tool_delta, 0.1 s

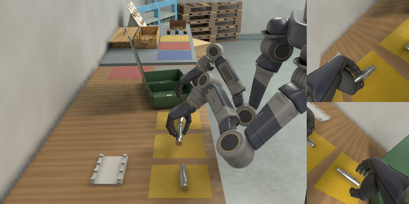R 136 590 1461, 1 100 0, -100 1 6, 50, tips 15 14 124, 21 79 126, 4 79 125, -12 80 122, -28 81 109. L 79 636 1224, 0 100 0, 98 0 -18, 20, tips 15 -29 124, 20 -64 125, 4 -63 125, -13 -61 121, -28 -60 109. Base. Camera 1542, -1 38 92, 100 4 0

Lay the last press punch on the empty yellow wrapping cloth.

R500500500500500500501t500500500i500500500m500500500r500500500l501500500 L509508519500500493486t501469487i500518493m500510495r501502499l500499500 B500500500
